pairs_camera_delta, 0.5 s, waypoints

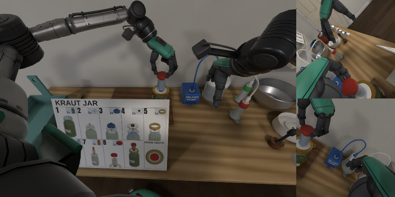R 205 -28 399, 4 68 73, 19 -72 67, 96, tips 15 -12 123, 21 106 124, 4 106 125, -13 107 121, -28 104 102. L 57 -103 508, 3 69 72, -94 -22 25, 34, tips 15 -21 124, 24 -70 126, 7 -69 125, -10 -43 56, -22 -41 51. Base. Head 30 42. Camera 577, -3 -69 -72

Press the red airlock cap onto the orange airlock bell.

R: position x=+0 y=+0 z=+0 thumb thumb_x=+0 thumb_y=-1 thumb_z=+0 middle middle_x=+0 middle_y=-1 middle_z=+0 little little_x=+1 little_y=-1 little_z=+0 | L: position x=+0 y=+6 z=+9 grip=-15 thumb thumb_x=+2 thumb_y=-22 thumb_z=-6 index index_x=-2 index_y=+13 index_z=-3 middle middle_x=+0 middle_y=+10 middle_z=-3 ring ring_x=+0 ring_y=+0 ring_z=+0 little little_x=+0 little_y=+0 little_z=+0 | base forward=+0 left=+0 turn_left=+0.0
